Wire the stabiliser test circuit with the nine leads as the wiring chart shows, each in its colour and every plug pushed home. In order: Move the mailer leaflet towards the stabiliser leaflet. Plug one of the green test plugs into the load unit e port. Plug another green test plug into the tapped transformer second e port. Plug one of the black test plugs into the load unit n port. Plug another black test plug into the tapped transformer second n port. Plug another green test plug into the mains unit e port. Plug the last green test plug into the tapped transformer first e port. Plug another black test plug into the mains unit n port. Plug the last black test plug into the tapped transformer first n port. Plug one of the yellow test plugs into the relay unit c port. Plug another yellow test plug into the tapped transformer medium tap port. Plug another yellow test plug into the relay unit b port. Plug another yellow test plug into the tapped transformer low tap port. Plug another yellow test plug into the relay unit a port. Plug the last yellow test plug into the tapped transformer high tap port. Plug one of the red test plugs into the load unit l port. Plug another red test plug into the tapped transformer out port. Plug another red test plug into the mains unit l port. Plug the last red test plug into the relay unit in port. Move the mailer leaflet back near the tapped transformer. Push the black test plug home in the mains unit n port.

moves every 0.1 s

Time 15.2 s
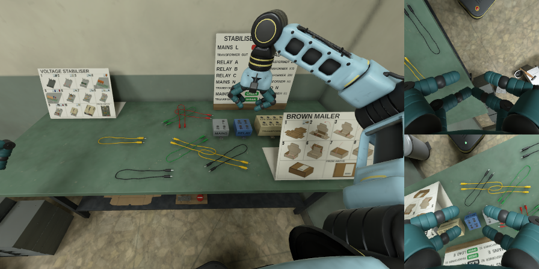C545 R538573352500600500406500534033t519476609i519524609m481524609r481476609e595543307 L385573288500600500458500409032t519524609i519476609m481493621r481507621e376546217 E478545

Lm500499504r500501504
Lm500503502r500498503
Lm500497504r500502504
Lm500496504r500504504
Lm500494504r500506504
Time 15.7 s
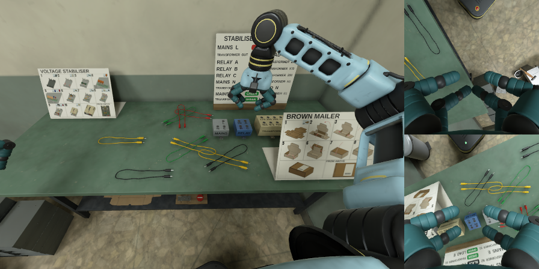C545 R538573352500600500406500534033t519476609i519524609m481524609r481476609e595543307 L385573288500600500458500409032t519524609i519476609m481492625r481509626e377546217 E478545

Lm500494504r500506504
Lm500495504r500506504
Lm500495503
Lm500497502
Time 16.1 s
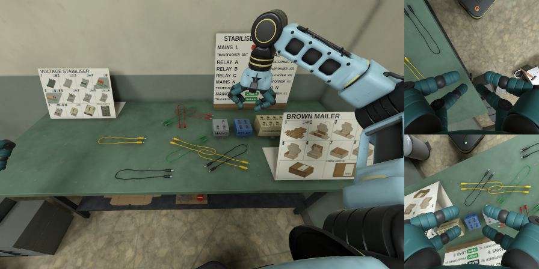C545 R538573352500600500406500534033t519476609i519524609m481524609r481476609e595543307 L385573288500600500458500409032t519524609i519476609m481484630r481516631e376546217 E478545

hold
Lm500499501
hold
hold
Rm500494504r500506504
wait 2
Rm500494503r500506503
